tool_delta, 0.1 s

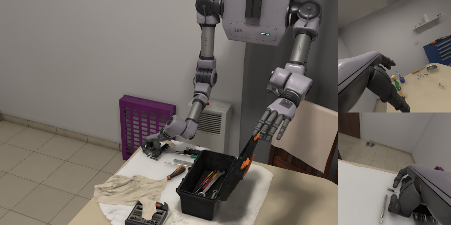R -89 1169 1703, -18 97 -19, -73 0 69, 8, tips 16 30 109, 22 63 109, 5 44 75, -11 40 66, -27 37 60. L 283 699 1126, -45 81 -38, 35 55 76, 96, tips 15 12 123, 26 -105 124, 5 -106 125, -16 -106 122, -40 -102 103. Base. Camera 1168, 0 48 88, 100 0 0

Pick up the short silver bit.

R499500501500500500501t500500501i500499500m500499500r500501500l500500500 L500500500t500500500i500500500m500500500 B500500500
